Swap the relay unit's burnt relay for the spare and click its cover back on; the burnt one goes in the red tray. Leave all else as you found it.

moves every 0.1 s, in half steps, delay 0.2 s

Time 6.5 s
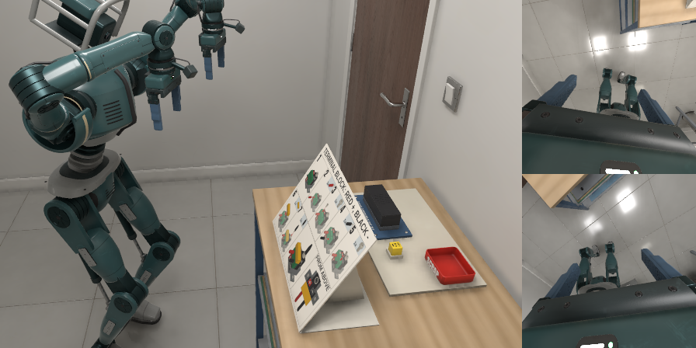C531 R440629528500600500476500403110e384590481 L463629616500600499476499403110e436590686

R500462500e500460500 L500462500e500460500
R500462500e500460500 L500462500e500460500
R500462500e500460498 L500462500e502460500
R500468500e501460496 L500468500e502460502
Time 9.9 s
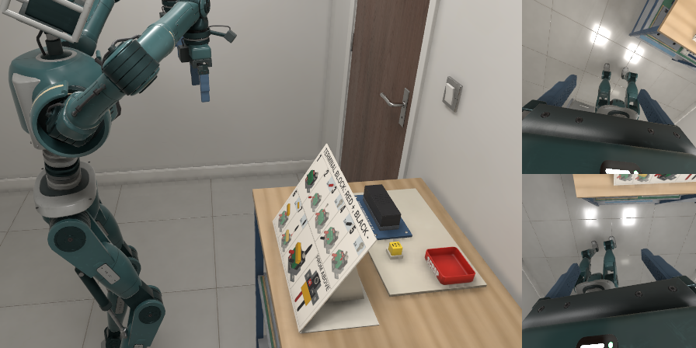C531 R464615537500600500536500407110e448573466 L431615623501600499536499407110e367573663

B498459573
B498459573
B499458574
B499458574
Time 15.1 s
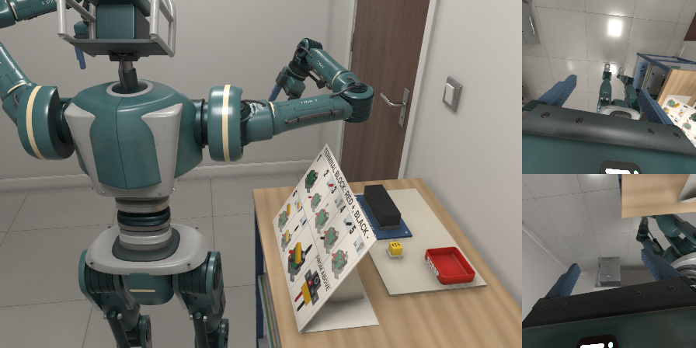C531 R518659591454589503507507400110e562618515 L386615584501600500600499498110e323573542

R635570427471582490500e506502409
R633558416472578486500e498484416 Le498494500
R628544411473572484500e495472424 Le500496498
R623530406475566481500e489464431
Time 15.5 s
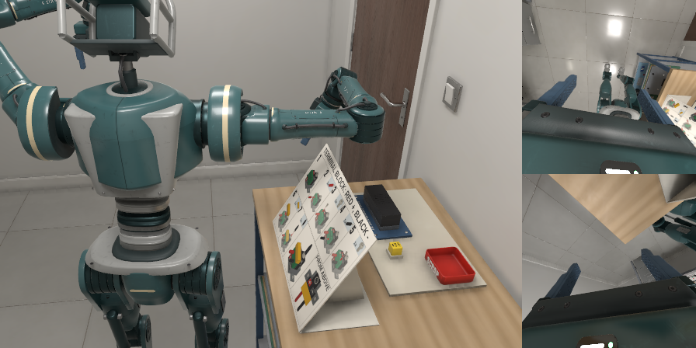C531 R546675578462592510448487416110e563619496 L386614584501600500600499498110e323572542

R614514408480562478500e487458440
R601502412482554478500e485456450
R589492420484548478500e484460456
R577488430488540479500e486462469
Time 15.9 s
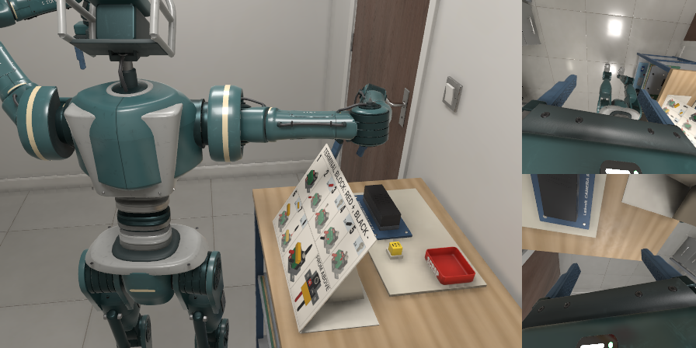C531 R572680558480598508413486452110e560610483 L386615584501600500600499498110e323573542

R563484439489534482500e487466475
R549484450491526486500e489472484
R536486464494518489500e492476490
R523490478495512493500
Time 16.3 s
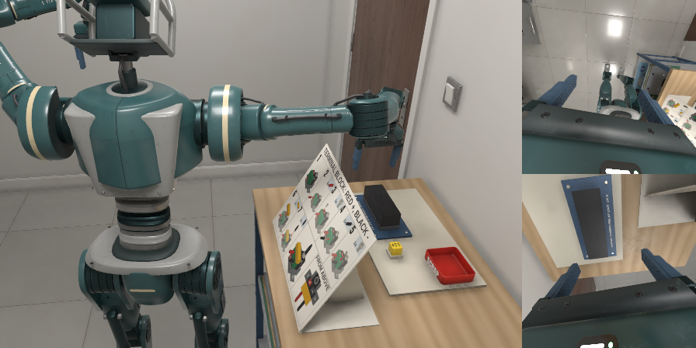C531 R587677544495600502402496480110e557603477 L386615584501600500600499498110e323573542

R510494492
hold
R500502500
hold
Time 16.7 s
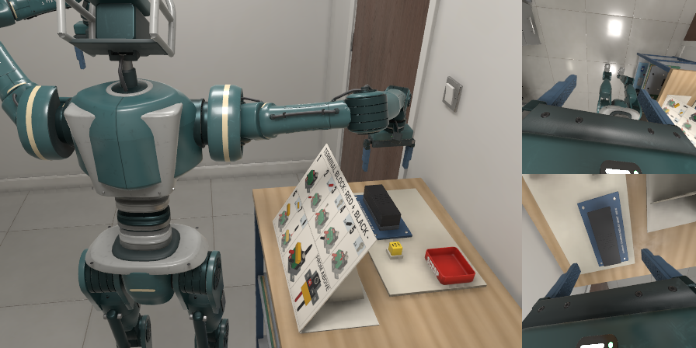C531 R591676540500600500401500487110e557601476 L385615584501600500600499498110e323573542

hold
hold
R502524498500500498489
R505550497500500498473
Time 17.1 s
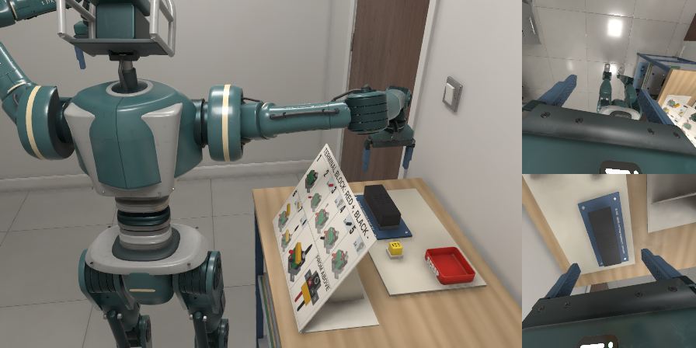C531 R591676540500600500401499487110e557601476 L385615584501600500600499498110e323573542

R505572495
R507578495500500500482
R505562497
R502540498
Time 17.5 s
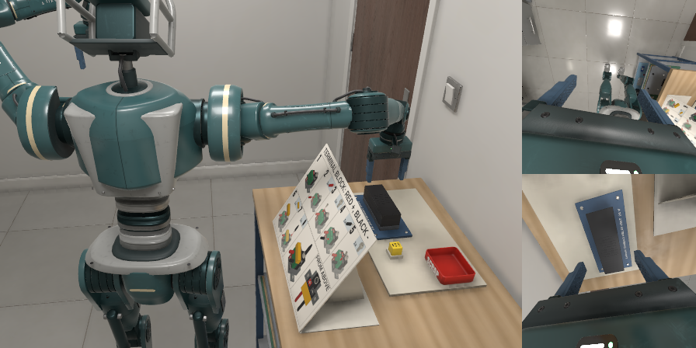C531 R592687539500600500401500487082e558603478 L385615584501600500600499498110e323573542

R500518498
hold
hold
hold
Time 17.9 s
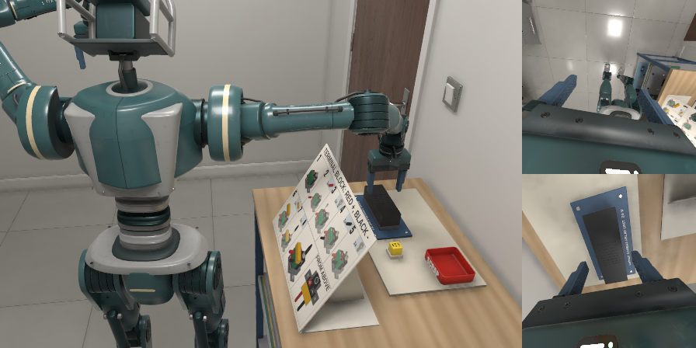C531 R592695538500600500401500487078e559605481 L385615584501600500600499498110e323573542

hold
R500512500
R500526500500500500497
R500542500
R502550500
R500552502
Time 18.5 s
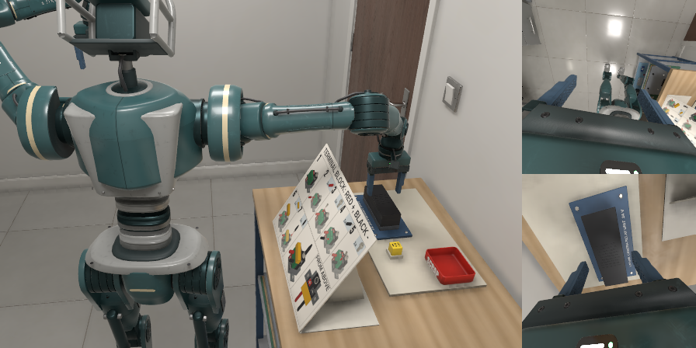C531 R592697538500600500401500487075e559605482 L385615584501600500600499498110e323573542

R500546500
R500532500
R500518500
R500508500502500500500
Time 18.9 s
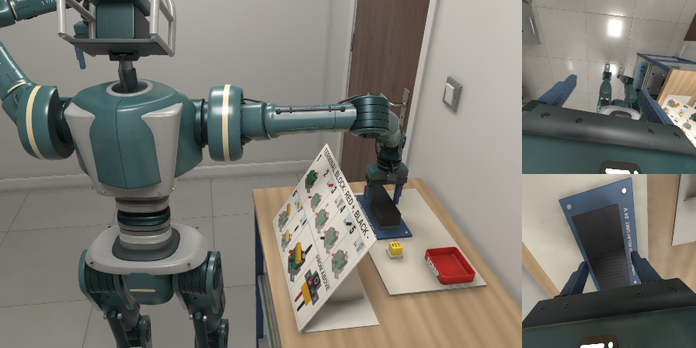C531 R593708539500600500401500487075e561609486 L386615584501600500600499498110e323573542

hold
hold
R500498500500500500460
R500500500500500500460
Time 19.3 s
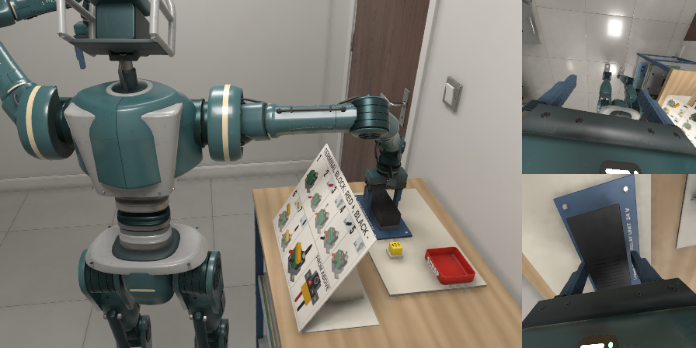C531 R593710538500600500401500487075e561610487 L385615584501600500600499498110e323573542

R500500500500500500460
R500500500500500500460
R502500500500500500460
R502500500500500500490
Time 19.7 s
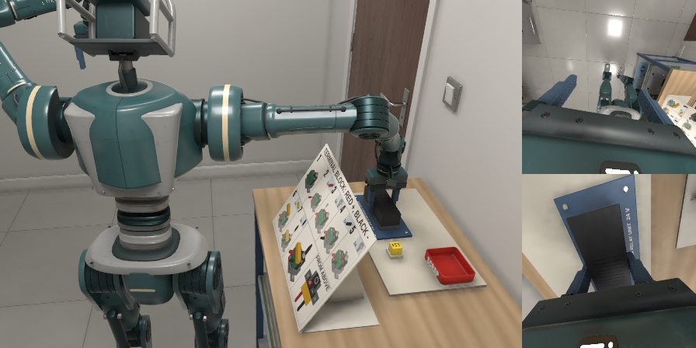C531 R592710538500600500401500487057e561610487 L385615584501600500600499498110e323573542

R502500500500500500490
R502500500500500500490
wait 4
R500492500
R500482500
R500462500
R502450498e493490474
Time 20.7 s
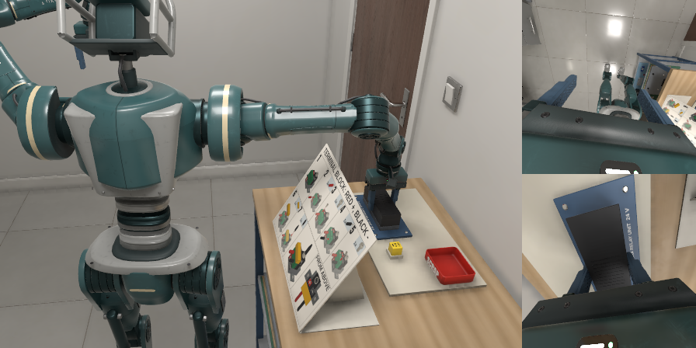C531 R592710538500600500401500487057e561610487 L386615584501600500600499498110e323573542

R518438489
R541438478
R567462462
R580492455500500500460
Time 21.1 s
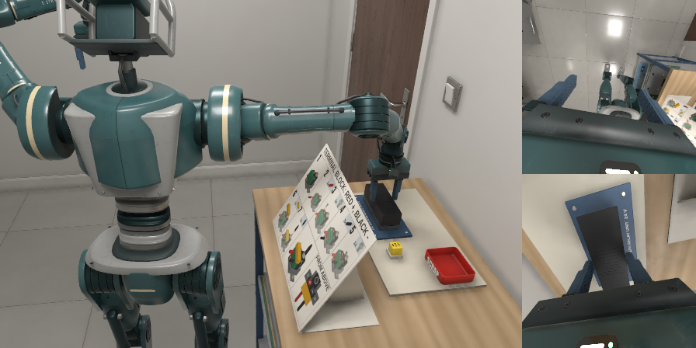C531 R595698537500600500401500487058e559606481 L385615584501600500600499498110e323573542

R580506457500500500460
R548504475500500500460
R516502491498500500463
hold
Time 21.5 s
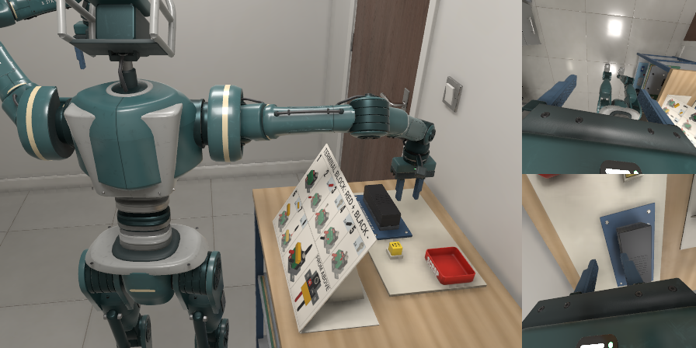C531 R609696529500600501401500487037e560608483 L386615584501600500600499498110e323573542

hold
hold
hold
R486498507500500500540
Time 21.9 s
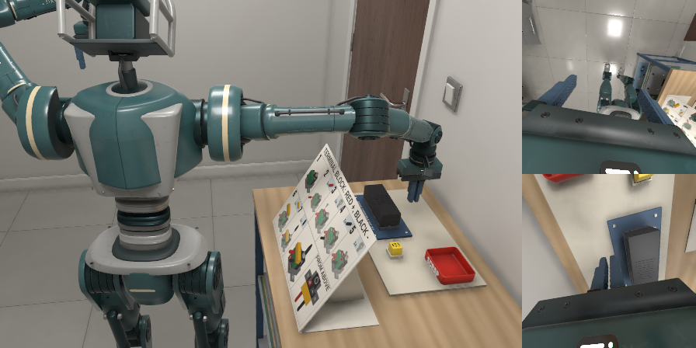C531 R611696528500600500401500487000e560609484 L385615584501600500600499498110e323573542

R470498517500500500540
R447496528500500500540
R436494536500500500540
R436494536500500500540
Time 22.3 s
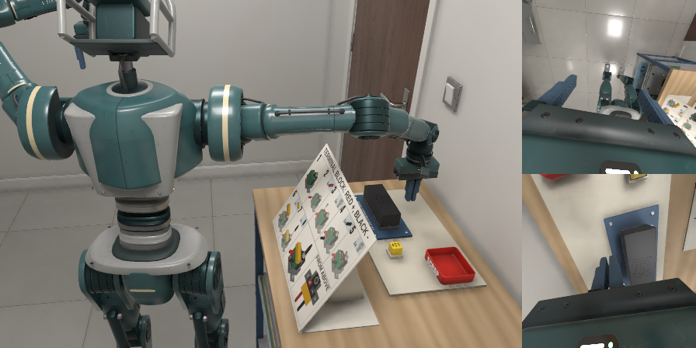C531 R608696530500600500401500487008e560608483 L386615584501600500600499498110e323573542

R445496530500500500540
R463498521500500500540
R477498514500500500533
R489500506
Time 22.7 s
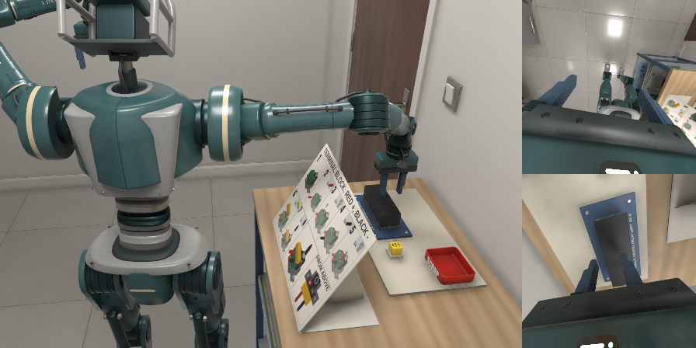C531 R596695537500600500401500487044e559605481 L385615584501600500600499498110e323573542

hold
hold
hold
hold
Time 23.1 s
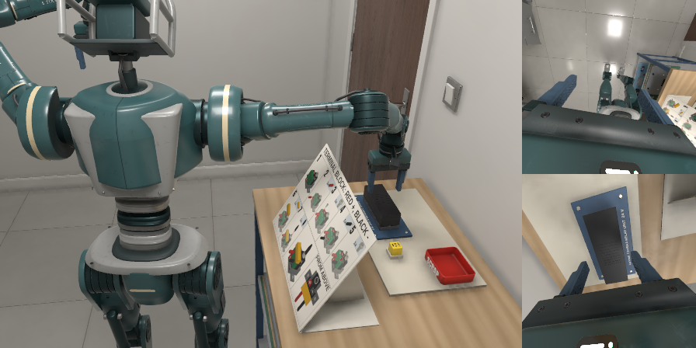C531 R593694538500600500401500487077e559604481 L386615584501600500600499498110e323573542

R500512500
R500526500
R500542500
R500552500
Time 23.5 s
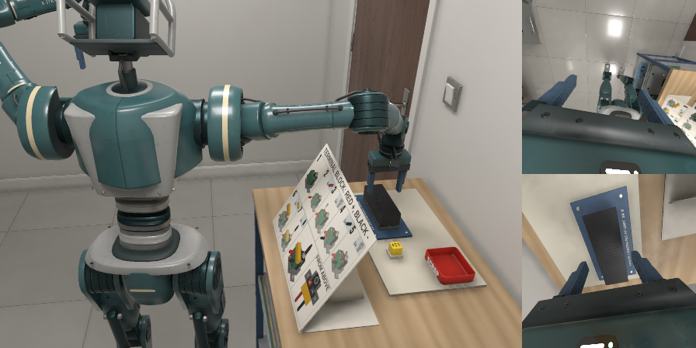C531 R593696538500600500401500487077e559604482 L385615584501600500600499498110e323573542

R500552502
R500544500
R500532500
R500520500
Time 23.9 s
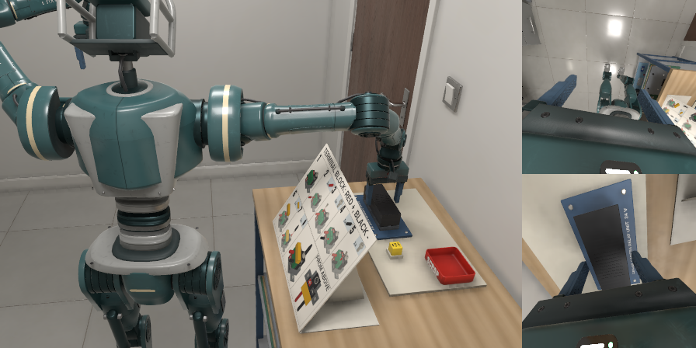C531 R593706539500600500401500487077e560608486 L386615584501600500600499498110e323573542

hold
hold
hold
R500500500502500500460
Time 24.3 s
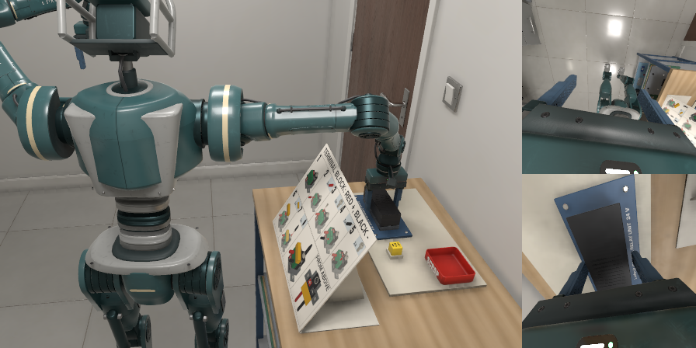C531 R593710539500600500401500487077e561609488 L385615584501600500600499498110e323573542

R500500500502500500460
R500500500500500500460
R500500500500500500460
R500500500500500500460
R500500500500500500490
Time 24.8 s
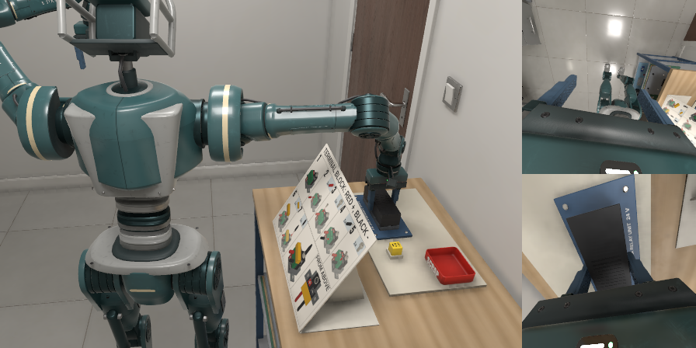C531 R593710538500600500401500487057e561609488 L385615584501600500600499498110e323573542

R500500500500500500490
R500500500500500500490
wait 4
R500492500
R500478498
R502450498e493490472
R509428496e490482467
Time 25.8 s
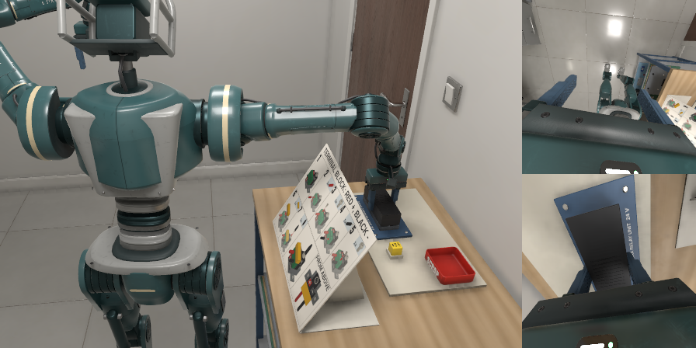C531 R592709538500600500401500487057e561609487 L386615584501600500600499498110e323573542

R537436479e493486476
R571462459
R589488450
R596502448
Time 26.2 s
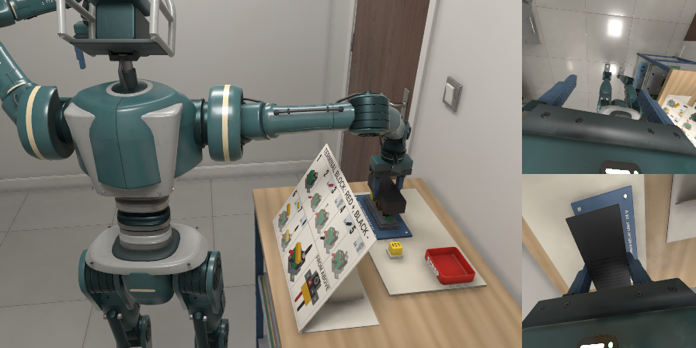C531 R596697536500600500401501487057e559606482 L385615584501600500600499498110e323573542

R594516447
R585528452
R560554467
R532574484
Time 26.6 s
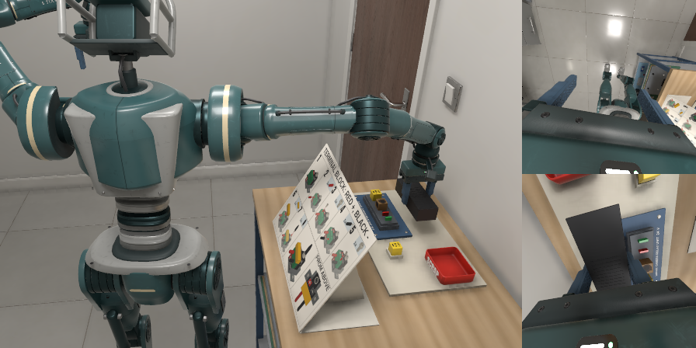C531 R617698524499600500401499487057e561612488 L385615584501600500600499498110e323573542

R511574494
R502558498
R500540500
R500528500500500500517
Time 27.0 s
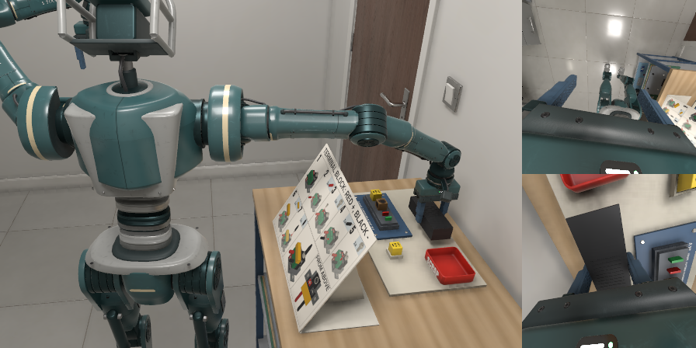C531 R624711521500600500401500487057e563620497 L386615584501600500600499498110e323573542

R500514500
hold
hold
hold
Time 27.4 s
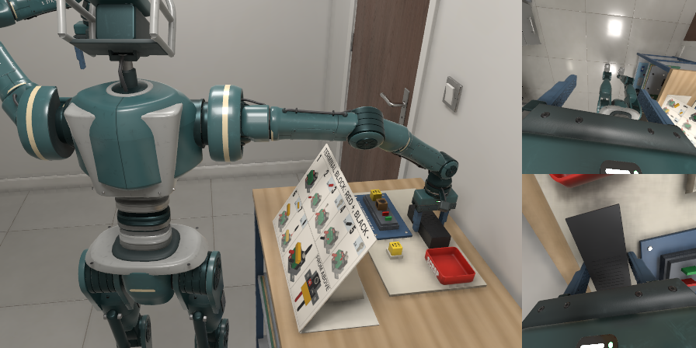C531 R624716521500600500401500487073e563623500 L386615584501600500600499498110e323573542

hold
R500478500
R498450500
R494422501
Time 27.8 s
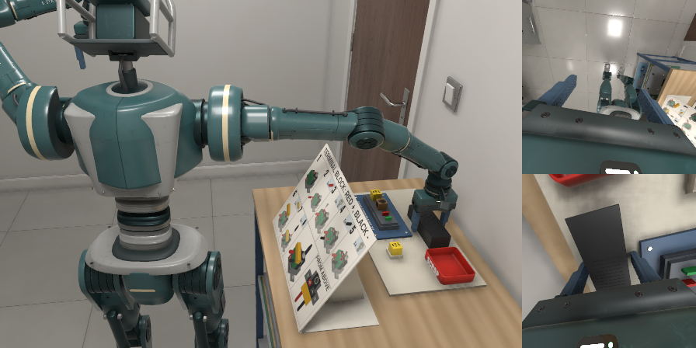C531 R624716521500600500401500487074e563622500 L386615584501600500600499498110e323573542

R484410509500500500492
R458430524e491462443
R429462541500500500489
R413488550
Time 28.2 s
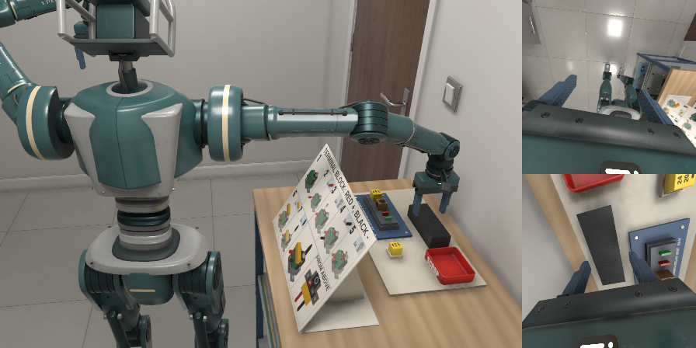C531 R619699523500600500401500487066e561612487 L385615584501600500600499498110e323573542

R409496549498500502494
R415500548500500502500
R424500542
R445500530
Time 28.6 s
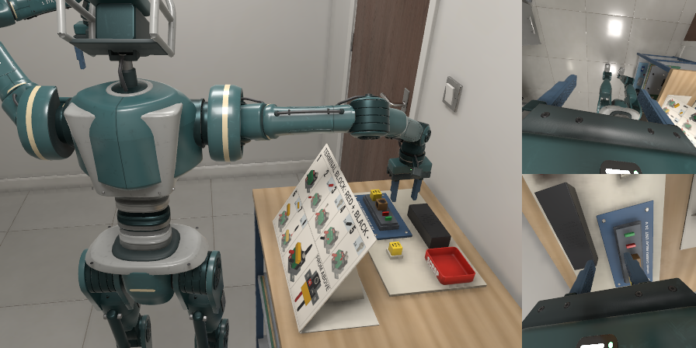C531 R603697533501600500401500487052e560608482 L385615584501600500600499498110e323573542

R466500520
R484502509
R493502503500500500497
hold
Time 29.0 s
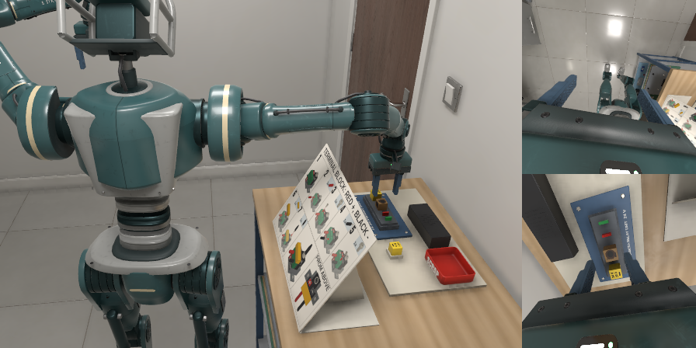C531 R593697538500600500401500487052e559606482 L385615584501600500600499498110e323573542

hold
hold
hold
hold
hold
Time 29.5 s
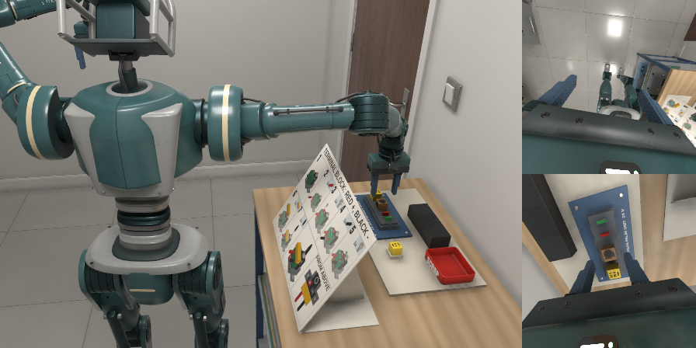C531 R592697538500600500401500487052e559606482 L385615584501600500600499498110e323573542

hold
R500514500500500502496
R500530500
R500544502
R502548502
